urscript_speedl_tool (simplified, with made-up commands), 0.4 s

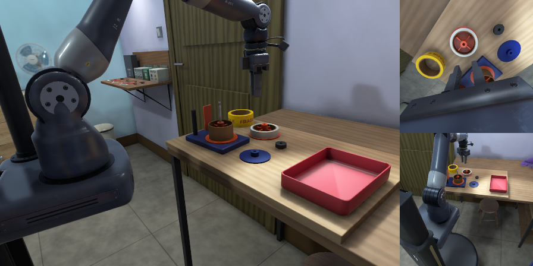R 168 165 799, 0 100 0, 11 0 -99, 26. Base. Camera 1134, -3 34 94, 100 8 0

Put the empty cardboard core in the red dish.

speedl(in_tool([-0.182, -0.005, -0.068, 0.00, 0.02, 0.23]), a=5)
rq_move(209)
set_base([0.000, 0.000, 0.000])
